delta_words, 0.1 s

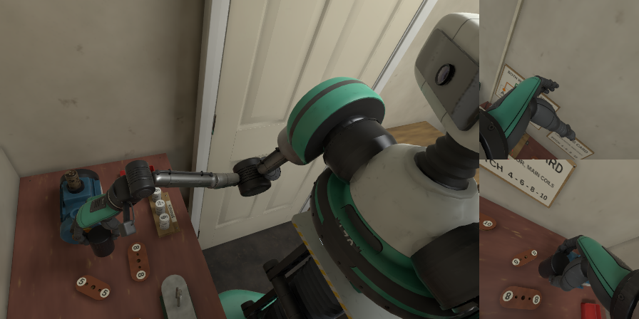R -229 653 335, 0 100 -1, -98 0 -19, 43, tips 15 18 124, 24 77 125, 6 76 125, -10 43 56, -22 42 51. L -62 242 -74, -89 30 33, 37 8 93, 96, tips 15 12 123, 21 -106 124, 4 -106 125, -13 -107 122, -28 -104 102. Base. Camera 1671, 12 69 71, 98 -18 0

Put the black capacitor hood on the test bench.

R right 3 down 53 near 5 cw 7 close 15t502523495i498488498m500489497r500500500l501499500 L right 0 B500500500
